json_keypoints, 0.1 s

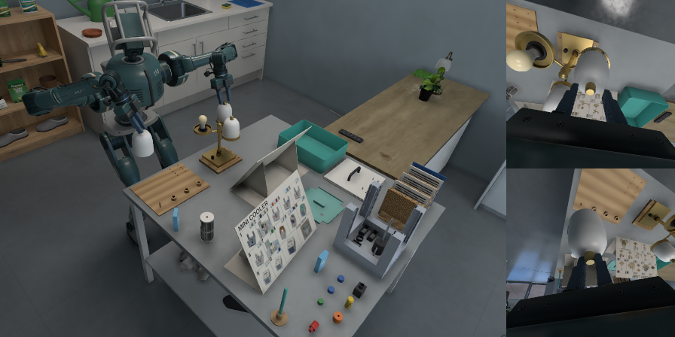R 453 -250 414, 36 24 -90, -55 84 1, 18. L 376 278 318, 25 0 -97, 1 100 0, 45. Base. Camera 1509 -851 1193, -49 60 -63, 74 67 8
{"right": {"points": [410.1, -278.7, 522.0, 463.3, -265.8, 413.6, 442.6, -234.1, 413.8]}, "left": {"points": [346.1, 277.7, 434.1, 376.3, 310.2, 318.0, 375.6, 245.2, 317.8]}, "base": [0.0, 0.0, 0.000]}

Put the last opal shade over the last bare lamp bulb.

{"right": {"points": [399.8, -227.9, 523.9, 448.2, -207.2, 415.6, 437.3, -190.4, 415.8]}, "left": {"points": [347.0, 287.0, 451.2, 375.7, 316.7, 334.0, 377.2, 252.0, 335.8]}, "base": [0.0, -0.2, 0.000]}
